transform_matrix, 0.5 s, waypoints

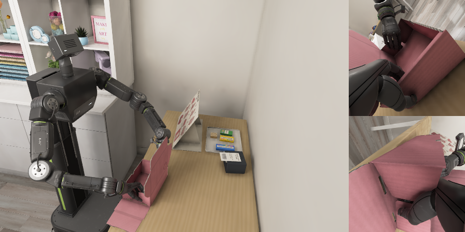R 573 -254 21, 70 -4 -72, 6 100 0, 0, tips 13 29 104, 17 39 105, 4 39 102, -10 36 101, -23 39 91. L 594 -49 40, 19 -4 -98, 4 100 -3, 24, tips 13 -24 103, 18 -60 105, 4 -61 105, -11 -58 102, -23 -59 92. Base. Camera 945 -1017 979, -24 83 -50, 96 29 3
right matrix: -0.716 0.058 0.696 0.573 0.038 0.998 -0.043 -0.254 -0.697 -0.005 -0.717 0.021; gripper: 0.000; thumb: 0.013 0.029 0.104; index: 0.017 0.039 0.105; middle: 0.004 0.039 0.102; ring: -0.010 0.036 0.101; little: -0.023 0.039 0.091
left matrix: -0.980 0.041 0.194 0.594 0.035 0.999 -0.039 -0.049 -0.196 -0.031 -0.980 0.040; gripper: 0.024; thumb: 0.013 -0.024 0.103; index: 0.018 -0.060 0.105; middle: 0.004 -0.061 0.105; ring: -0.011 -0.058 0.102; little: -0.023 -0.059 0.092
base: 0.000 0.000 0.000

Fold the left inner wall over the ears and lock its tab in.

right matrix: -0.710 0.052 0.703 0.573 0.034 0.999 -0.039 -0.254 -0.704 -0.003 -0.711 0.019; gripper: 0.001; thumb: 0.012 0.056 0.090; index: 0.015 0.017 0.092; middle: 0.004 0.037 0.101; ring: -0.009 0.033 0.099
left matrix: -0.966 0.065 0.249 0.599 0.074 0.997 0.028 -0.046 -0.247 0.046 -0.968 0.025; gripper: 0.008; thumb: 0.014 -0.033 0.101; index: 0.018 -0.053 0.104; middle: 0.004 -0.057 0.104; ring: -0.011 -0.056 0.102; little: -0.023 -0.057 0.092
